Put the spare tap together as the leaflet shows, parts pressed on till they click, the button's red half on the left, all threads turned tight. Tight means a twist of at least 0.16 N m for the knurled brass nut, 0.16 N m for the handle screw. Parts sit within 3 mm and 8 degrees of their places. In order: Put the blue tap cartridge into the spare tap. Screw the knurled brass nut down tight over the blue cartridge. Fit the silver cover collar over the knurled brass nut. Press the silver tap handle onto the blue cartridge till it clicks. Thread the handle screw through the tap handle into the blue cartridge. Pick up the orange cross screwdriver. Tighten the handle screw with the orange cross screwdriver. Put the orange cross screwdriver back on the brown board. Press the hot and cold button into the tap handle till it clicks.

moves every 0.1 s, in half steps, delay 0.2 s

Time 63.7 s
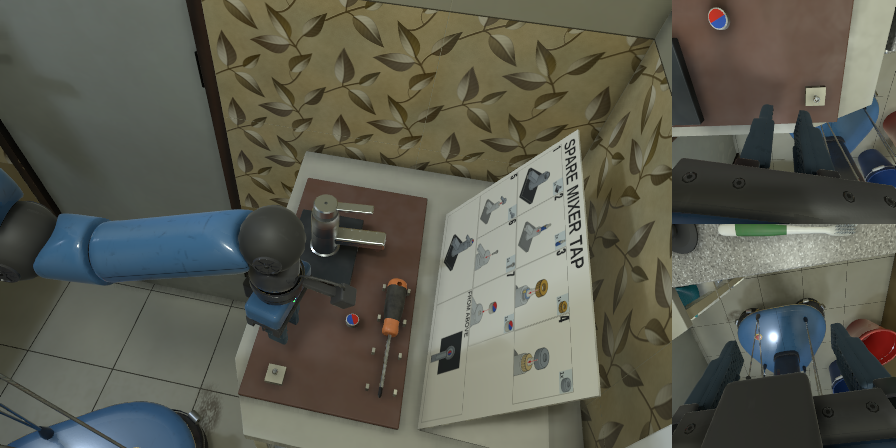C552 R469662254500600500483500401094e393626241 L486674332500600501457501410024e407627341

L497522489498502499500
L499508497
L500500500
hold
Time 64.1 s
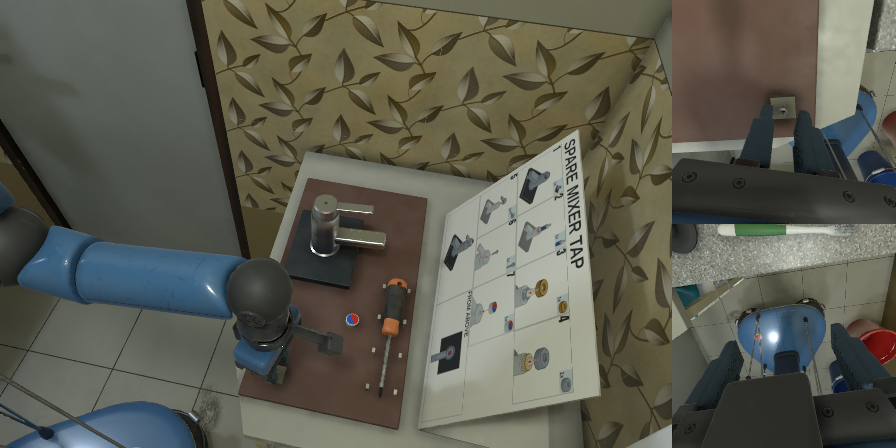C552 R469662254500600500483500401094e393626241 L484684324500600500455500411024e405627340

hold
hold
L499510502
L499520504
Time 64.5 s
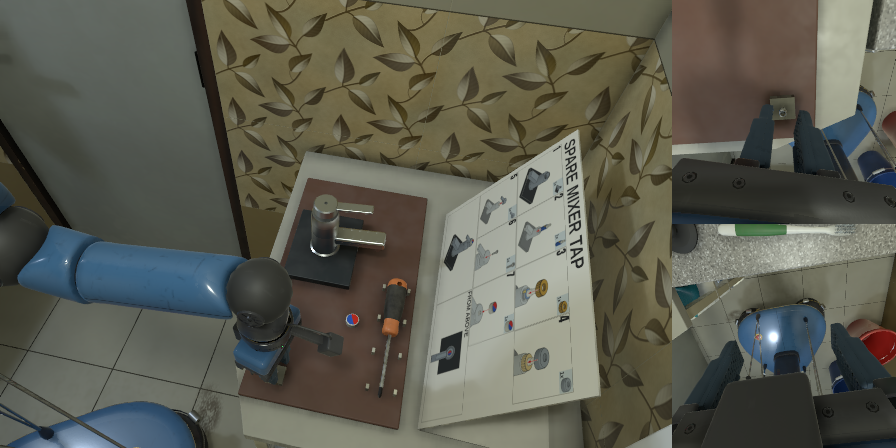C552 R469662254500600500483500401094e393626241 L484684324500600500455500411024e405627340

L497522503
L498518499500498500497
L500510500
hold
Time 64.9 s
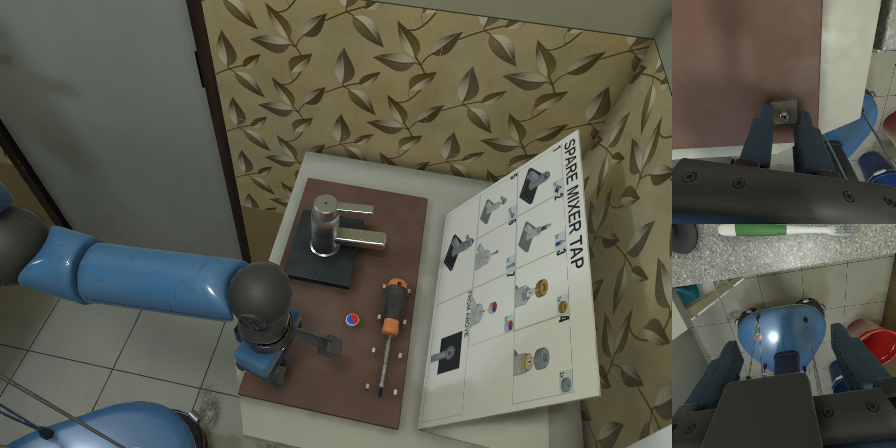C552 R469662254500600500483500401094e393626241 L483687324500600500455500411024e405627340

hold
L500500500500500500497
L500500500500500500497
L500498500500500500497
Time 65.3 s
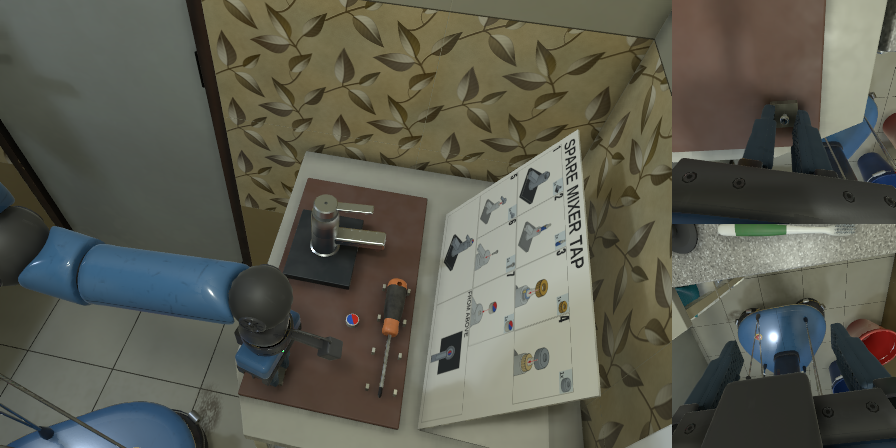C552 R469662254500600500483500401094e393626241 L483689324500600500456500410021e405627340

L498498499500500500497
L498500499500500500497
L500500500500500500497
L500500500500500500497
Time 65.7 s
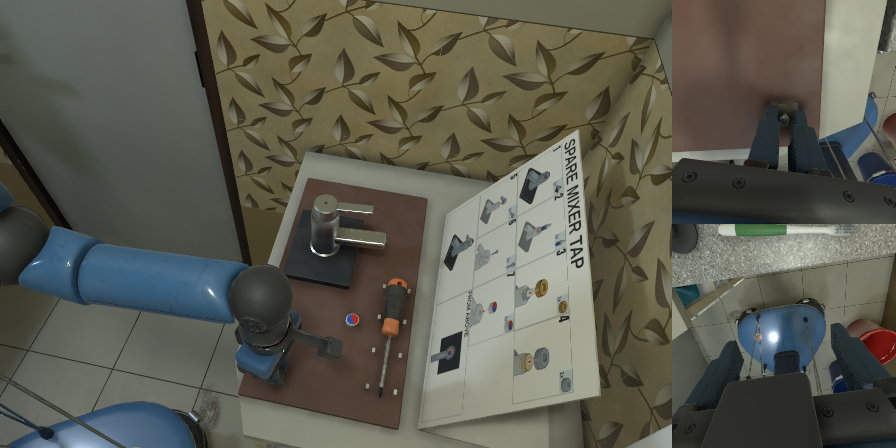C552 R469662254500600500483500401094e393626241 L483688324500600500456500410015e405627340

L500500500500500500497
hold
L500500500500500500497
hold
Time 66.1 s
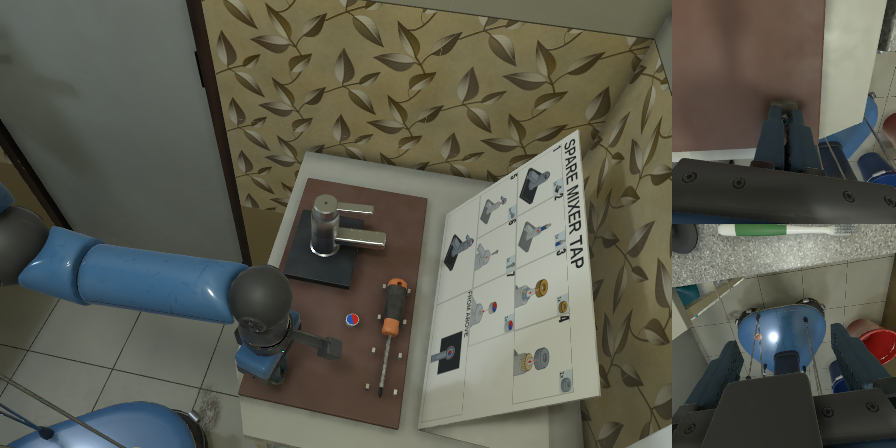C552 R469662254500600500483500401094e393626241 L483689324500600500456500410009e405627340

hold
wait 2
L502476507
L505452516500496500500
L515436547502486501500
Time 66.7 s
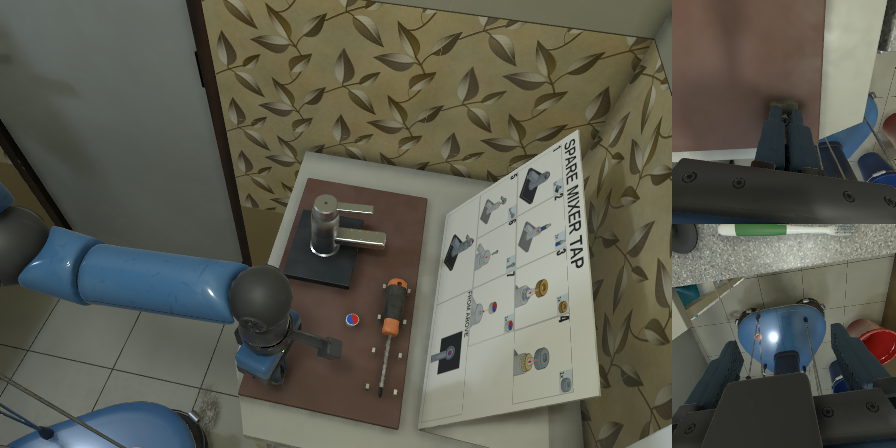C552 R469662254500600500483500401094e393626241 L483689324500600500456500410008e405627340

L522430574502476501500
L530428591500472500500
L530432596500470500500
L532436598500470500500
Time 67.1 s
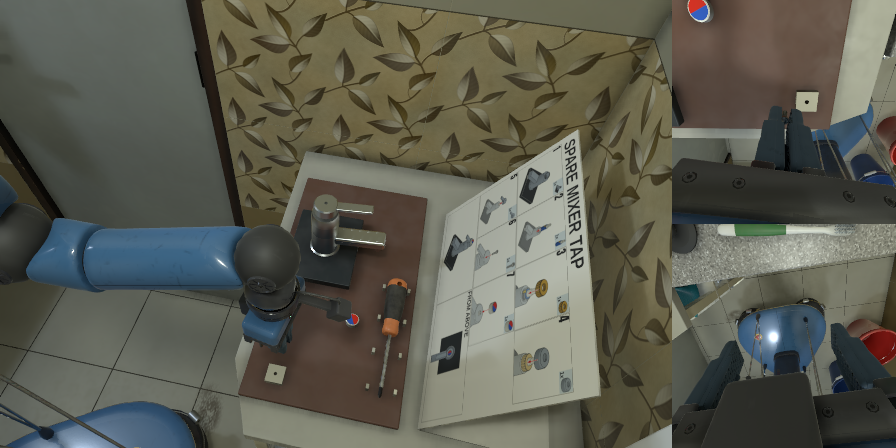C552 R469662254500600500483500401094e393626241 L486676333500600500465500406008e407627341

L533438601501470498500
L534440603502468494500
L534444605502468494500
L534454603501468496500
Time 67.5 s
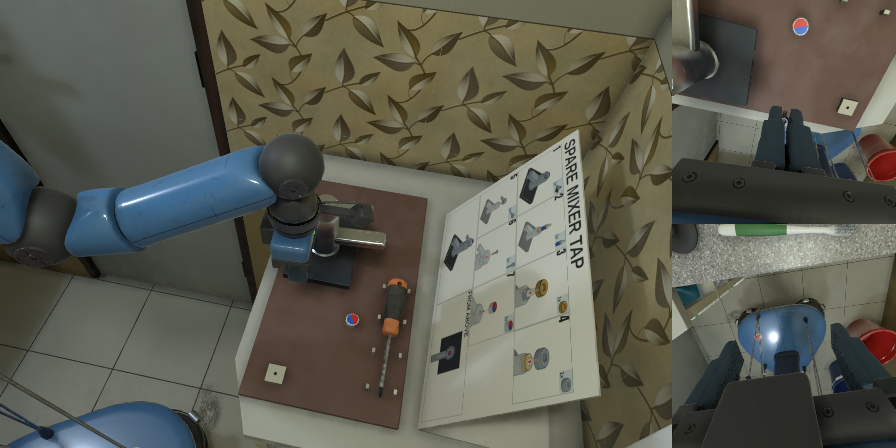C552 R469662254500600500483500401094e393626241 L493661355501600500487500401008e416624346

L530466596503470499500
L522488570501478504500
L512506542498488508500
L505508518498496506500
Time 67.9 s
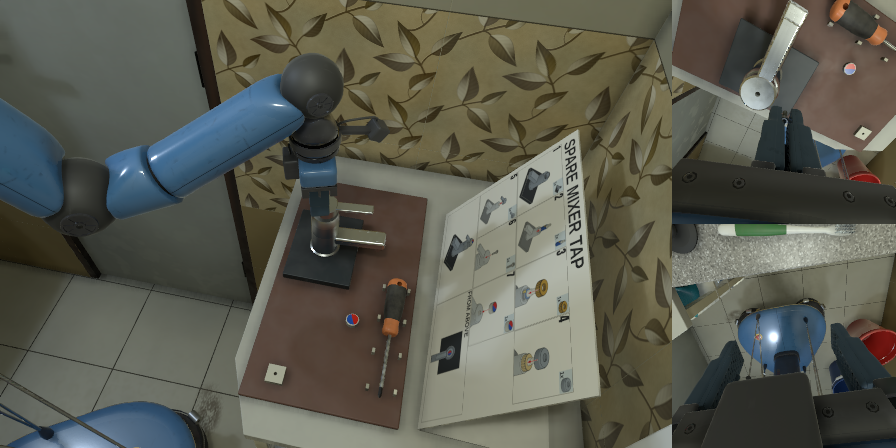C552 R469662254500600500483500401094e393626241 L501651378504600501511501401008e426620355

hold
hold
hold
L498500499
